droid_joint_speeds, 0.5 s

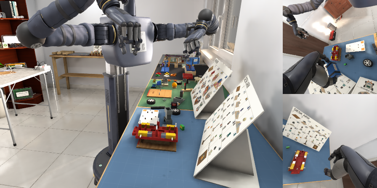R joints 88 77 -57 116 88 -84 25, 471 -330 1143, 0 0 -100, 97 26 0, 16, tips 15 25 124, 15 69 126, 6 44 74, -10 40 66, -22 39 59. L joints 96 52 -81 120 107 -61 -37, 437 86 1072, 27 -4 -96, 16 99 1, 32, tips 16 -16 125, 16 -80 125, 6 -45 63, -10 -43 56, -22 -42 51. Torso joints 680. Base. Camera 980 -722 1216, -71 62 -33, 66 75 0

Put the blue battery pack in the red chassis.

[0.00, 0.00, 0.00, 0.00, 0.00, 0.00, 0.00, 0.83, 0.000, 0.000, 0.000, 0.000, 0.000, 0.000, 0.000, 0.000, 0.000, 0.000, 0.000, 0.000, 0.000, 0.000, 0.000, -0.06, -0.79, 0.01, -0.61, 0.13, -0.07, -0.43, 0.82, 0.000, 0.000, 0.000, 0.000, 0.000, 0.000, 0.000, 0.000, 0.000, 0.000, 0.000, 0.000, 0.000, 0.000, 0.000, 0.001, 0.000, 0.000, 0.000]
